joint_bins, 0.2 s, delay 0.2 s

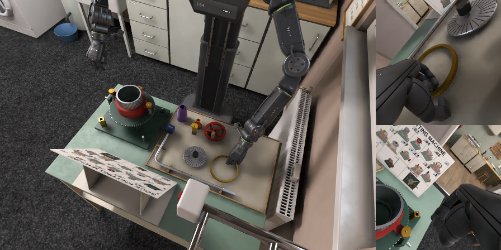R joints 80 78 -95 112 57 -47 44, 508 -347 307, 0 0 -100, 100 7 0, 0, tips 18 37 67, 15 41 104, 5 36 62, -8 34 56, -19 33 50. L joints 48 40 -98 57 40 -8 45, 537 290 7, 0 -1 -100, -96 27 0, 13, tips 14 -22 91, 14 -57 92, 5 -37 62, -8 -34 55, -18 -33 50. Torso joints 842. Base. Camera 1046 237 981, -52 -18 -83, -38 92 4

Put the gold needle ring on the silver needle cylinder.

128 128 128 128 128 128 128 0 128 128 128 128 128 128 128 128 128 128 128 128 128 128 128 128 128 128 128 128 128 128 33 128 126 128 128 130 128 128 128 128 128 128 128 128 128 128 128 128 128 128
